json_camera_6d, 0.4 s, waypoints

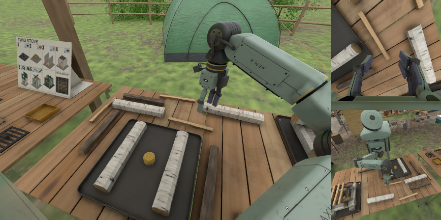R 163 -21 548, -1 77 64, 77 -40 49, 68. Base. Camera 458, 0 -77 -64
{"arm": {"position": [0.163, -0.021, 0.548], "rotation": [-0.632, -0.497, 0.595, 0.775, -0.399, 0.491], "gripper": 0.068}, "base": [0.000, 0.000, 0.000]}

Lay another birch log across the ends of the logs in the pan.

{"arm": {"position": [0.307, -0.033, 0.624], "rotation": [-0.924, -0.243, 0.296, 0.383, -0.593, 0.708], "gripper": 0.068}, "base": [0.000, 0.000, 0.000]}
